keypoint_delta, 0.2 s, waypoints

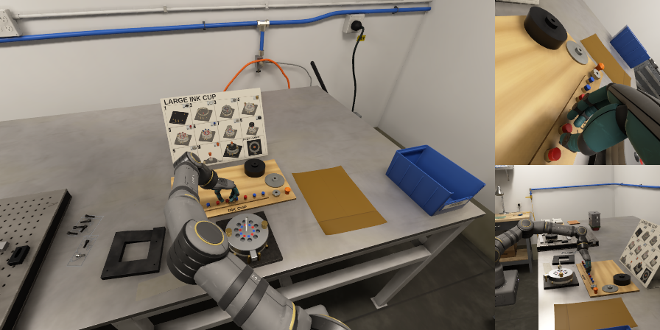R -73 622 546, 0 100 0, 97 0 24, 18, tips 13 24 105, 20 55 105, 5 55 105. Base. Camera 661, 0 65 76, 100 0 0

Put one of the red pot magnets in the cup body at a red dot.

R500506502509501502492501498t500505500i500495500m500495500 B500500500
